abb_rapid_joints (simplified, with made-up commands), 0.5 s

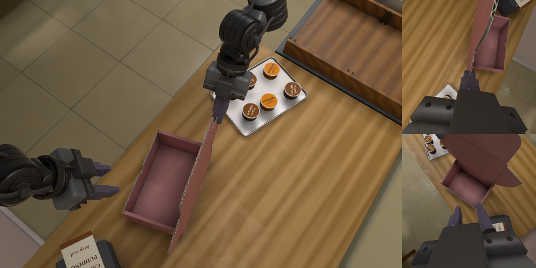R joints 35 47 -46 92 -73 -8 28, 458 -209 1062, 3 49 -87, 100 -6 0, 36. L joints 0 20 -24 104 -50 -53 32, 413 77 995, 32 -37 -87, -76 -66 0, 2. Torso joints 756. Base. Camera 708 -153 1721, -34 22 -91, 49 87 2
T_ROB_R: MoveAbsJ [35.0,47.5,-46.4,92.1,-72.5,-8.4,28.0], v10, fine, tool0;
T_ROB_R: g_MoveTo 36.4;
T_ROB_L: MoveAbsJ [-0.1,20.0,-24.1,103.6,-50.1,-53.2,32.4], v10, fine, tool0;
T_ROB_L: g_MoveTo 1.9;
Set_torso [756.4];
Set_base [0.0,0.0,0.0];

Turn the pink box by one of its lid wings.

T_ROB_L: MoveAbsJ [12.8,23.6,-21.9,90.0,-70.6,-38.6,24.4], v150, fine, tool0;
T_ROB_L: g_MoveTo 0.0;
Set_base [0.0,0.2,0.0];
